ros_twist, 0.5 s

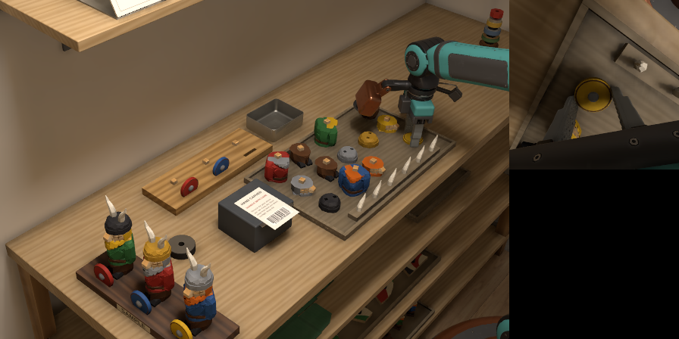R 555 -131 22, 0 0 -100, -78 62 0, 49. Base. Camera -240 1190 1043, 57 -55 -61, -68 -73 3

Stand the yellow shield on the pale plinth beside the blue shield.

twist: {linear: {x: 0.079, y: 0.029, z: 0.092}, angular: {x: 0.07, y: -0.08, z: -0.30}}
gripper: {position: 0.047}
cmd_vel: {linear: {x: 0.000, y: 0.000}, angular: {z: 0.000}}
